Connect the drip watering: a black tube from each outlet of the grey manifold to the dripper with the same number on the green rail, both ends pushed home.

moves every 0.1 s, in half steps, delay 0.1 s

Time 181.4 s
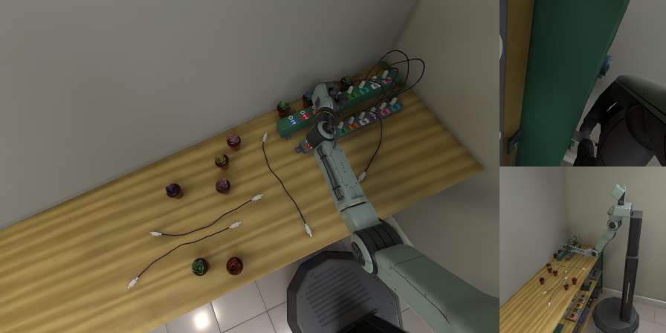C567 R564692397580532551446499584000t519544627i524568632m508554575r486552568e559661261

R503502499
R501496498
R501496498
R501496498
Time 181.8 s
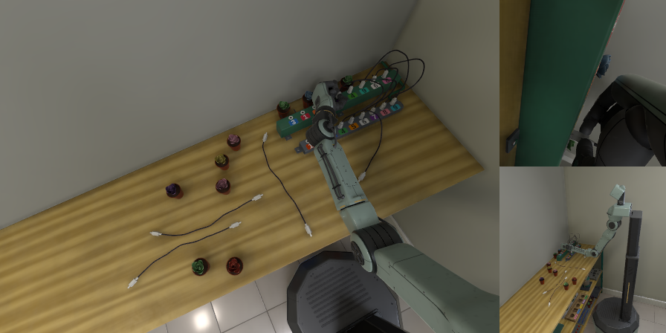C567 R564691397580533550446501584000t520543628i524568632m508554575r486552568e559662260

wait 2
R501500498t503512494i503487492
R501502498t499500500i500499500
Rt500499500i499500500
R502502501i499501500
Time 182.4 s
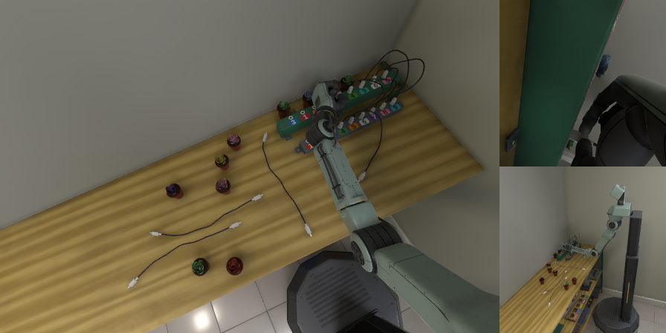C567 R564691397580533550446501584000t520543628i525568632m508554575r486552568e559661261

Rt500499500
R501498498t500498500i500501500
R492490494t500494500i499505499m500500501r500500501
R482482487497498501500t501491501i499511498m500499506r500498505
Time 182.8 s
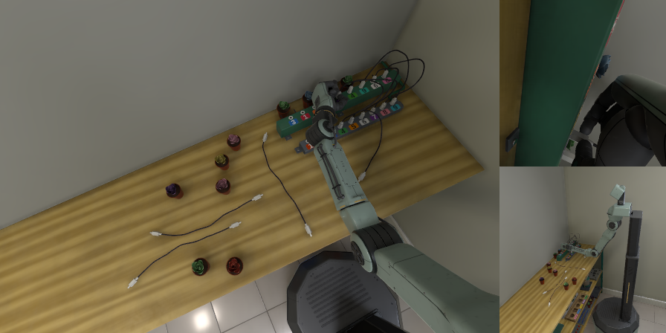C567 R564691397580533550446502584002t520541628i524570632m508554575r486552568e559661261

R472474476495496502500t502491500i499511498m500498509r500499506
R469470468492492503500t502496500i500505499m500498509r500499506
R470468460487486505500t501500500m500500507r500499506
R472468451481480507500i500499500m500501505r500498505
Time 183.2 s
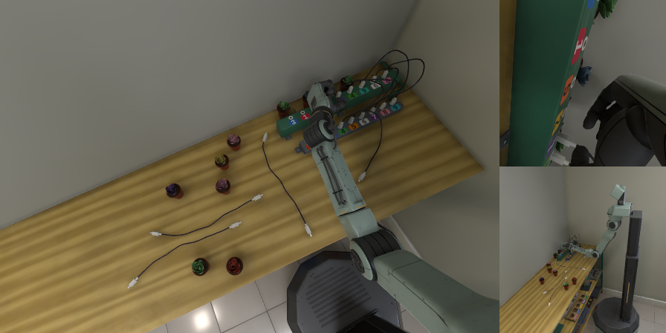C567 R558686391577537552442505581014t522532628i523580630m508551585r486550575e558663256

R471466444477476507500r500499504
R467464438476476509500
R466470431476474509500m500500501
R468480423473474510500
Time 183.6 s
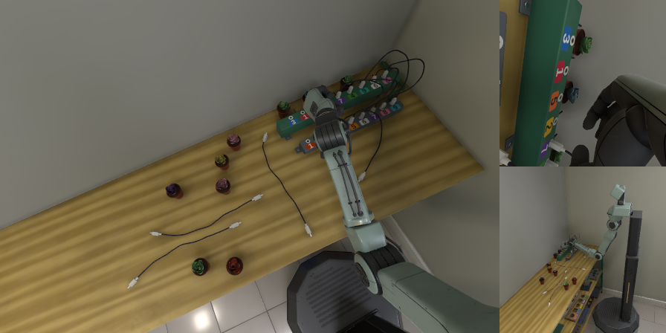C567 R551678378564550558428514568014t522534628i523580630m508553589r487549579e561667249

R473490417473474510500
R476500409473474510500
R476506405473476510500
R475510402473476510500
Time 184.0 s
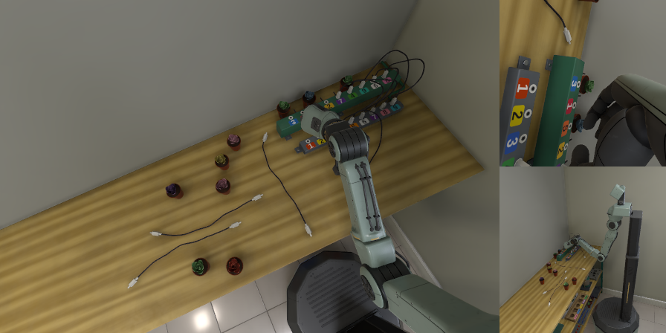C567 R544677359548565559414519548013t522534628i523580630m508552590r486549580e563670241

R478512401473474510500
R478512401473474510500
R477512403472474509500
R479514404472476509500
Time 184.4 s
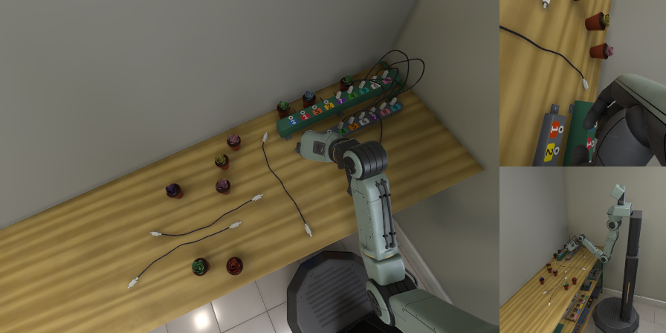C567 R537680337531578554405520526013t522534628i523580630m508552590r486549580e566672233

R477514403473476510500
R477514403473474510500
R476516400475474510500
R476518400477476511500
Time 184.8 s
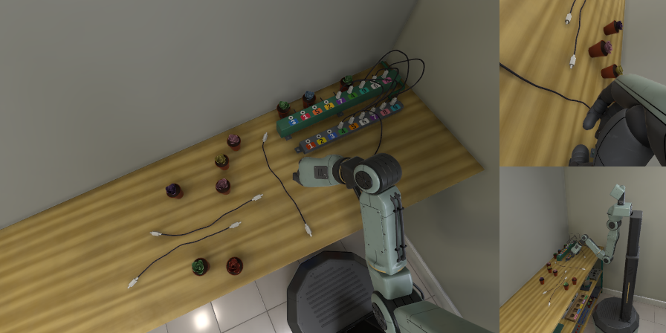C567 R531683315516589544401516503013t522534628i523580630m508552590r486549580e568673226

R478530406476476513500
R479546413476474513500
R482558430475476510500
R486562449474478508500
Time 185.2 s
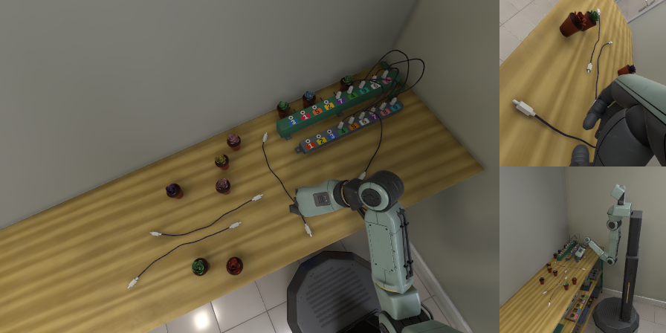C567 R526691294500595531402506481013t522534628i523580630m508552590r486549580e571674215

R490550469479482503500
R493534481484486501500
R496520489487490498500
R499514493490492498500
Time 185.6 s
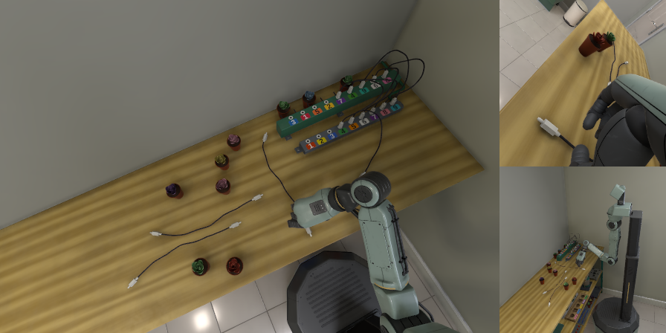C567 R524701287495598517405500468013t522534628i523580630m508552590r486549580e571674214

hold
R498502499
hold
hold
